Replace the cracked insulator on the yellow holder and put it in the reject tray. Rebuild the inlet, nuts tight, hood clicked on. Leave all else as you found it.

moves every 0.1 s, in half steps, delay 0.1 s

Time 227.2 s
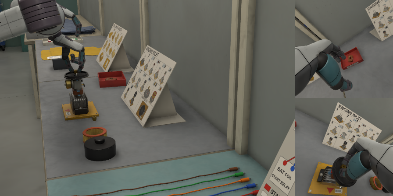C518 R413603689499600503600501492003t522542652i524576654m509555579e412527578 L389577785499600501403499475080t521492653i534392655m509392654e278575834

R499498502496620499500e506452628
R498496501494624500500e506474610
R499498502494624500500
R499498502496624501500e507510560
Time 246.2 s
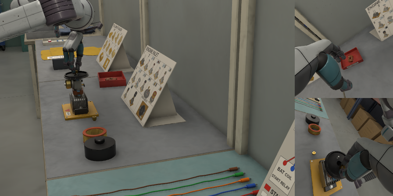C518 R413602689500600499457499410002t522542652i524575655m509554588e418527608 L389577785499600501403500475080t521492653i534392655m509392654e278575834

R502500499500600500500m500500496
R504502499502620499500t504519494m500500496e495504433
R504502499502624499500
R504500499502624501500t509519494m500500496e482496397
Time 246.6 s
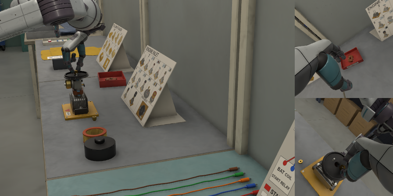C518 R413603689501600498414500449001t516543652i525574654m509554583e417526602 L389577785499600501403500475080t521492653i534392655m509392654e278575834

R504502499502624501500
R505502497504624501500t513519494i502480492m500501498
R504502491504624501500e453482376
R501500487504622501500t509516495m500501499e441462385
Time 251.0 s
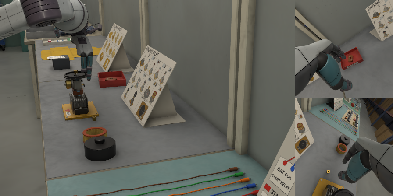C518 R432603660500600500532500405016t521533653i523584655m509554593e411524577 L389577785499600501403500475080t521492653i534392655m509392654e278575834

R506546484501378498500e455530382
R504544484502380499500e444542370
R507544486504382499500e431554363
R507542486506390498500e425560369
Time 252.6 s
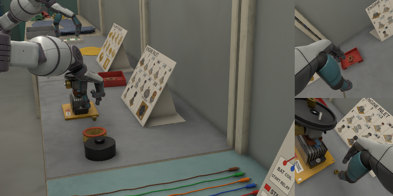C518 R437632653500600501570500572016t521533653i523584655m509554593e384549526 L389576785499600501403500475080t521492653i534392655m509392654e277574834

hold
hold
R502500499
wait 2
R500514500
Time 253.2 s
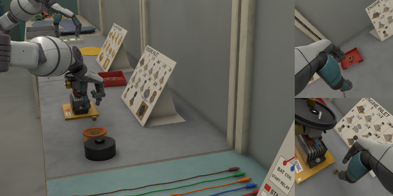C518 R437632652500600501570499572016t521533653i523584655m509554593e384549526 L389576785499600501403500475080t521492653i534392655m509392654e277575834

R500532500
R500554500
R502564499t500501500
R499558498t500503499e512516507
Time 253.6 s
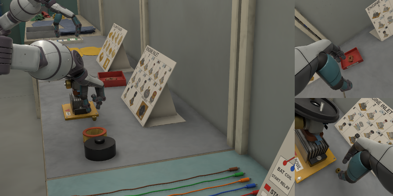C518 R437638653500600501570500572016t521533653i523584655m509554593e385552527 L389576785499600501403500475080t521492653i534392655m509392654e277575834

R499538498t500507498i500495499m500500498
R500516500t500501500i500498500m500501500
Rt500502500i500498500
Rt501507499i501494499m500500497
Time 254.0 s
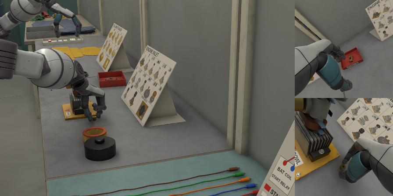C518 R437647652500600501570500572010t521538652i523581654m509554592e387554528 L389577785499600501403499475080t521492653i534392655m509392654e278575834

Rt500499500i500501500m500500501
Rt500500501i500499501
Rt500498501i500502501
Rt500506499i500494499m500500498
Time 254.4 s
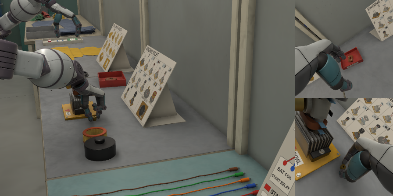C518 R437647652500600501570499572009t522538653i523580654m509554592e387554528 L389577785499600501403500475080t521492653i534392655m509392654e278575834

Rt500501500i500499500m499500500
Rt500503500i500496500
Rt500501500i500499500m500500501
Rt501507498i501493498m500500497
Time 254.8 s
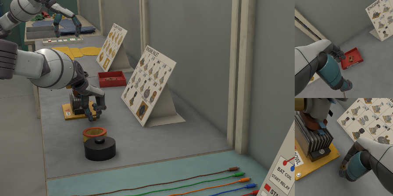C518 R437647652500600501570499572006t522540653i523578655m508554592e387554528 L389576785499600501403500475080t521492653i534392655m509392654e278575834

R500502500t501512496i502489496m500499496
Rm500500496
Rt501512497i502489497m500500496
Rm500500496
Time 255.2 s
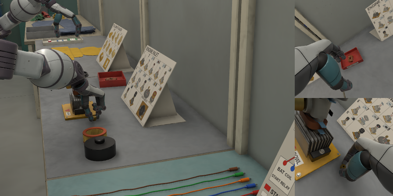C518 R437647652500600501570499572003t522542652i524576654m508554589e387554528 L389577785499600501403500475080t521492653i534392655m509392654e278575834

Rm500500496
Rm500500496
hold
R500498500m500500496
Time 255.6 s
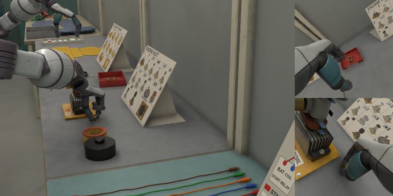C518 R437647652500600501570499572003t522542653i524576654m508554584e387554528 L389576785499600501403500475080t521492653i534392655m509392654e278575834

R500482500
R501464502
R497442505500496500500m500501498
R492426510500494500500e490470494
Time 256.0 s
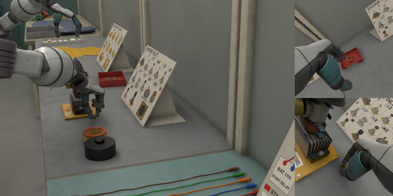C518 R437643653500600501570499572003t522543653i524576654m509554580e386553528 L389577785499600501403499475080t521492653i534392655m509392654e278575834

R486400518500488500500e492460500
R480384526498484501500e495456503
R477374533500480500500e495450505
R476374533501478502500e499452511
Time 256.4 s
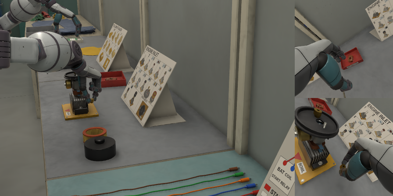C518 R435624656500600501564499577003t522543653i524576654m509555579e384546527 L389576785499600501403499475080t521492653i534392655m509392654e278575834

R477378533501480502500e503466512
R476392533499482502500e510478514
R465418548499482502500
R452446564500482500500
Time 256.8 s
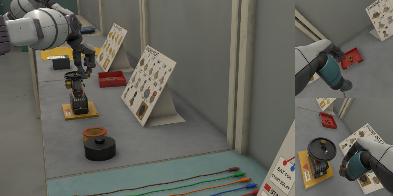C518 R429599663500600501552499585003t522543653i524576654m509555579e384539529 L389576785499600501403499475080t521492653i534392655m509392654e278575834

R448474569500484500500
R452494562501488502500e530472544
R469516539501492502500e522488529
R486528516e512502513
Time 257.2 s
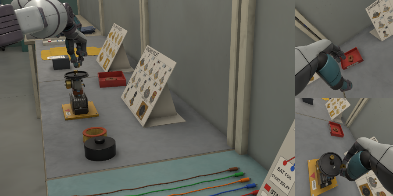C518 R419592676500600500542500591003t522543653i524576654m509555579e391533538 L389577785499600501403499475080t521492653i534392655m509392654e278575834

R497522503e505508503
hold
hold
hold
